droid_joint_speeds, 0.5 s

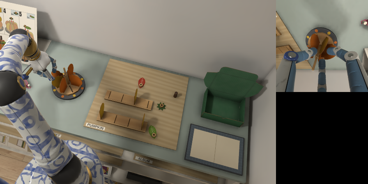R joints -66 27 -35 96 2 61 -12, 453 246 151, 13 -20 -97, 71 71 -5, 27, tips 0 -22 146, 19 11 146, -18 11 147. Torso joints 472. Base. Camera -142 -244 1145, 53 8 -85, 25 -97 7

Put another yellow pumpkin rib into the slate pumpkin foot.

[0.67, -0.38, 0.13, 0.45, 0.20, -0.06, -1.55, 0.81, 0.000, 0.000, 0.000, 0.000, 0.000, 0.000, 0.000, 0.000, 0.000, 0.000, 0.000, 0.000, 0.000]
